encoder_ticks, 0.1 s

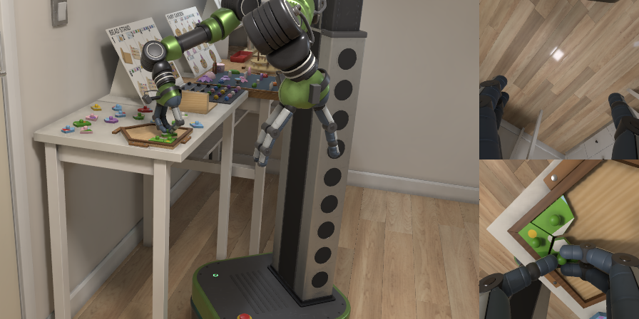R joints -12 -6 77 44 -82 70, 350 -77 28, -3 6 -100, 35 -93 -7, 2, tips 0 -10 129, 12 9 131, -12 8 130. L joints 56 34 60 -36 -114 -65, 341 703 241, 0 0 -100, -100 0 0, 126, tips 0 75 145, 12 -74 147, -12 -74 147. Torso joints 830. Base. Camera 831 1563 589, -38 -86 -35, -92 38 6
1912,1974,2926,2545,1116,2849,2,0,-10,129,12,9,131,-12,8,130,2680,2431,2732,1643,746,1312,126,0,75,145,12,-74,147,-12,-74,147,830,0,0,2048

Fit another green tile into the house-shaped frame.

1914,1976,2919,2546,1119,2844,0,0,-9,128,12,7,130,-12,8,130,2680,2431,2732,1643,746,1312,126,0,75,145,12,-74,147,-12,-74,147,830,0,0,2048
